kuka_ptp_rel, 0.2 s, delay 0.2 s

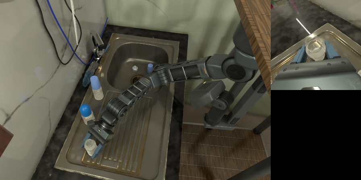R joints 34 49 -78 106 -136 55 7, 883 296 46, 47 66 -58, 82 -58 1, 60. Torso joints 320. Camera 653 549 868, 7 -59 -81, -99 -11 0

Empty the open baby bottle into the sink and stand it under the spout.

PTP_REL {A1 -0.01, A2 0.02, A3 0.02, A4 0.00, A5 0.04, A6 0.05, A7 0.03}
GRIP(52.1)
